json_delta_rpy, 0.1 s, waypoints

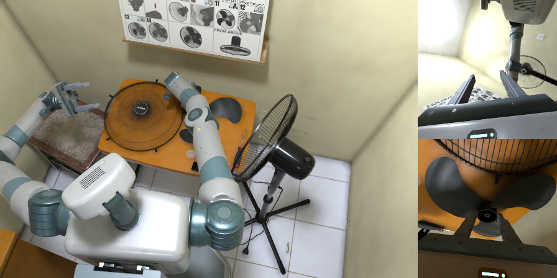R 741 -105 700, 4 -44 -90, 100 9 0, 59. L 551 281 1085, -15 -85 50, -56 -34 -75, 74. Base. Camera -163 -246 2259, 43 6 -90, 8 -100 -3

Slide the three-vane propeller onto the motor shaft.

{"right": {"position": {"x": -0.9, "y": -1.0, "z": 32.2}, "rotation": {"roll": 0.1, "pitch": -0.1, "yaw": 0.0}, "grip": 0.38}, "left": {"rotation": {"roll": -0.1, "pitch": -0.8, "yaw": -0.1}}, "base": {"forward": 0.1, "left": -0.5, "turn_left": 0.0}}
